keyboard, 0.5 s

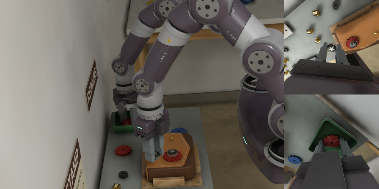R -120 840 1464, 0 100 0, -69 0 73, 52. L -31 731 1084, 0 100 0, 64 0 77, 29. Base. Camera 857, -4 45 89, 100 9 0

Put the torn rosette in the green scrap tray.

R> r4 s1 z15 L> x10
